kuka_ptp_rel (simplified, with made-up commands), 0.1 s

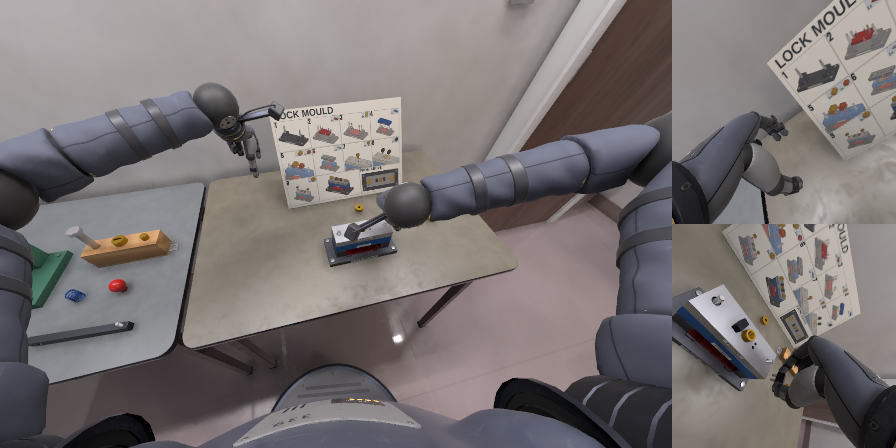R joints 105 40 -117 129 47 -85 77, 479 -182 124, 8 -41 -91, 98 19 -1, 6, tips 16 33 124, 16 62 125, 7 45 62, -10 43 56, -22 42 51. L joints 95 37 -91 88 60 -74 65, 661 179 193, 1 0 -100, -99 -17 -1, 67, tips 15 -6 124, 24 -88 125, 7 -88 125, -10 -40 66, -22 -39 60. Torso joints 597. Camera 127 -6 563, 63 -5 -77, -7 -100 0

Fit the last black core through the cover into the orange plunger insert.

R: PTP_REL {A1 -0.35, A2 -7.58, A3 -0.45, A4 -3.90, A5 1.90, A6 -5.76, A7 -0.47}
R: GRIP(0.0)
R: SET_thumb({thumb_x 0.0, thumb_y -3.8, thumb_z 2.0})
R: SET_index({index_x -0.8, index_y 3.8, index_z 2.0})
L: PTP_REL {A1 0.18, A2 -0.04, A3 0.07, A4 0.01, A5 0.14, A6 -0.18, A7 -0.06}
SET_torso({t1 -1.8})
